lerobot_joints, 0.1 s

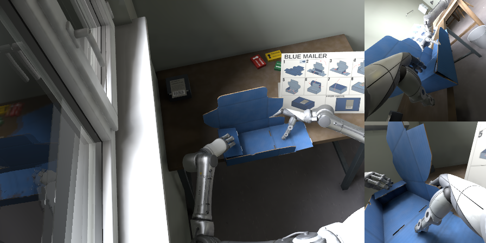R joints 37 26 -35 88 80 -34 22, 698 19 835, -14 85 -51, 93 29 22, 104, tips 9 -9 133, 25 111 135, 6 113 136, -12 113 131. L joints 30 55 -20 99 97 -55 -63, 676 292 872, 42 -23 -88, -14 94 -32, 88, tips 10 -1 134, 25 -105 135, 6 -103 136, -11 -104 132. Torso joints 665. Base. Camera -125 539 2373, 56 -7 -82, -34 -93 -15
{"right_j1.pos": 37.1, "right_j2.pos": 26.2, "right_j3.pos": -35.5, "right_j4.pos": 87.7, "right_j5.pos": 80.1, "right_j6.pos": -34.1, "right_j7.pos": 22.3, "right_grip.pos": 100, "right_thumb_x.pos": 8.9, "right_thumb_y.pos": -9.2, "right_thumb_z.pos": 132.7, "right_index_x.pos": 25.0, "right_index_y.pos": 111.4, "right_index_z.pos": 135.1, "right_middle_x.pos": 6.4, "right_middle_y.pos": 112.5, "right_middle_z.pos": 135.7, "right_ring_x.pos": -11.6, "right_ring_y.pos": 112.8, "right_ring_z.pos": 131.4, "left_j1.pos": 29.7, "left_j2.pos": 55.2, "left_j3.pos": -19.8, "left_j4.pos": 99.3, "left_j5.pos": 96.7, "left_j6.pos": -55.4, "left_j7.pos": -62.9, "left_grip.pos": 85, "left_thumb_x.pos": 10.4, "left_thumb_y.pos": -0.6, "left_thumb_z.pos": 134.4, "left_index_x.pos": 25.4, "left_index_y.pos": -105.4, "left_index_z.pos": 135.2, "left_middle_x.pos": 6.1, "left_middle_y.pos": -103.5, "left_middle_z.pos": 135.5, "left_ring_x.pos": -11.4, "left_ring_y.pos": -104.3, "left_ring_z.pos": 131.6, "t1.pos": 665.4, "forward.pos": 0.0, "left.pos": 0.0, "turn_left.pos": 0.0}

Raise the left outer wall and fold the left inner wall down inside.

{"right_j1.pos": 36.0, "right_j2.pos": 25.1, "right_j3.pos": -34.9, "right_j4.pos": 86.0, "right_j5.pos": 83.4, "right_j6.pos": -32.2, "right_j7.pos": 14.2, "right_grip.pos": 98, "right_thumb_x.pos": 9.3, "right_thumb_y.pos": -6.6, "right_thumb_z.pos": 133.0, "right_index_x.pos": 25.0, "right_index_y.pos": 115.9, "right_index_z.pos": 133.1, "right_middle_x.pos": 6.4, "right_middle_y.pos": 112.7, "right_middle_z.pos": 135.6, "right_ring_x.pos": -11.6, "right_ring_y.pos": 112.9, "right_ring_z.pos": 131.3, "left_j1.pos": 32.6, "left_j2.pos": 52.8, "left_j3.pos": -18.9, "left_j4.pos": 93.2, "left_j5.pos": 101.6, "left_j6.pos": -60.5, "left_j7.pos": -77.3, "left_grip.pos": 67, "left_thumb_x.pos": 11.9, "left_thumb_y.pos": -9.5, "left_thumb_z.pos": 134.4, "left_index_x.pos": 24.4, "left_index_y.pos": -93.1, "left_index_z.pos": 135.7, "left_middle_x.pos": 6.1, "left_middle_y.pos": -92.5, "left_middle_z.pos": 135.5, "left_ring_x.pos": -11.4, "left_ring_y.pos": -94.4, "left_ring_z.pos": 131.6, "t1.pos": 664.1, "forward.pos": 0.1, "left.pos": 0.0, "turn_left.pos": 0.0}
